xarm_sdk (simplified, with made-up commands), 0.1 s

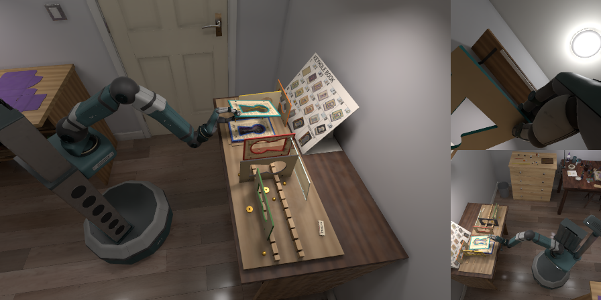R 476 -565 180, 54 -84 10, -1 11 99, 0, tips 14 39 124, 24 52 125, 6 54 126. Base. Camera -141 -917 811, 53 35 -77, 54 -84 -2
arm.set_servo_cartesian([475.9, -565.0, 180.3, 84.3, 3.1, 32.5])
arm.set_gripper_position(0)
arm.move_thumb(14.3, 38.7, 124.1)
arm.move_index(24.2, 52.3, 125.1)
arm.move_middle(6.2, 54.2, 126.0)
base.move(0.0, 0.0, 0.0)

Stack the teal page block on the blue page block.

arm.set_servo_cartesian([476.5, -565.7, 162.6, 83.8, 3.0, 32.6])
arm.set_gripper_position(2)
arm.move_thumb(17.7, 57.5, 117.1)
arm.move_index(21.6, 44.2, 121.4)
arm.move_middle(5.2, 42.0, 119.4)
base.move(-0.2, 0.0, 0.0)
